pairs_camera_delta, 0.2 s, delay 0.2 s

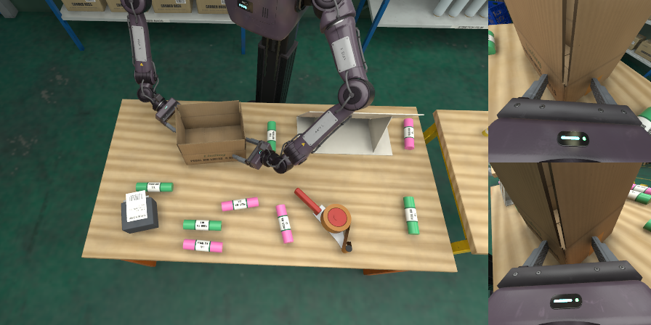R -259 -166 1257, 77 62 13, -56 76 -33, 86. L -10 -60 1208, -77 -31 56, 55 -77 33, 85. Base. Camera 1153, -1 -41 -91

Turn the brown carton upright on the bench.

R: position x=+6 y=+1 z=-1 rotation rx=-0.2 ry=+0.1 rz=-0.6 grip=+24 | L: position x=-4 y=-2 z=+0 rotation rx=-0.1 ry=-0.4 rz=-0.1 grip=+25 | base forward=+0 left=+0 turn_left=+0.0
